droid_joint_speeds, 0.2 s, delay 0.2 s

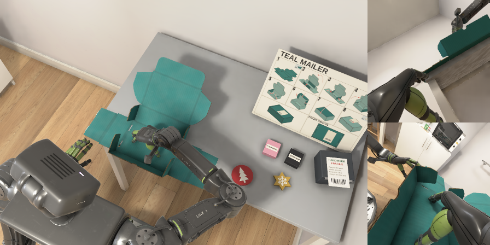R joints 66 32 -83 103 -103 51 166, 417 7 815, 1 2 -100, 16 99 3, 96, tips 15 -12 123, 24 106 124, 7 106 125, -10 41 66, -22 39 59. L joints -29 -3 20 86 149 -63 -145, 324 240 716, 93 -23 -30, -29 6 -95, 96, tips 15 12 123, 21 -106 124, 4 -106 125, -12 -107 121, -27 -102 103. Torso joints 374. Base. Camera -74 -373 2136, 44 20 -88, 43 -90 1

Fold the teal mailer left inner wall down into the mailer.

[0.00, 0.00, 0.00, 0.01, -0.01, 0.00, 0.01, 0.00, 0.000, 0.000, 0.000, 0.000, 0.000, 0.000, 0.000, 0.000, 0.000, 0.000, 0.000, 0.000, 0.000, 0.000, 0.000, -0.05, 0.13, -0.05, 0.35, -0.05, 0.24, 0.26, 0.00, 0.000, 0.000, 0.000, 0.000, 0.000, 0.000, 0.000, 0.000, 0.000, 0.000, 0.000, 0.000, 0.000, 0.000, 0.000, -0.003, 0.000, 0.000, 0.00]
